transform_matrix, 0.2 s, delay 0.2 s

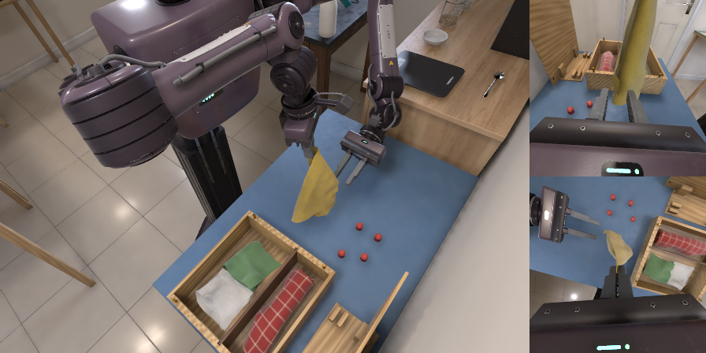R 343 60 350, 12 7 -99, 46 -89 -1, 2. L 381 153 188, 9 -93 -34, -100 -10 0, 29. Base. Camera 651 -292 901, -48 34 -80, 69 72 -10
right matrix: 0.878 0.463 0.119 0.343 0.458 -0.886 0.069 0.060 0.137 -0.006 -0.990 0.350; gripper: 0.002
left matrix: 0.036 -0.995 0.088 0.381 -0.343 -0.095 -0.935 0.153 0.939 0.003 -0.344 0.188; gripper: 0.029
base: 0.000 0.000 0.000

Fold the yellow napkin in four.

right matrix: 0.879 0.462 0.120 0.342 0.457 -0.887 0.069 0.060 0.138 -0.005 -0.990 0.350; gripper: 0.000
left matrix: 0.029 -0.995 0.091 0.385 -0.344 -0.096 -0.934 0.122 0.939 -0.004 -0.345 0.176
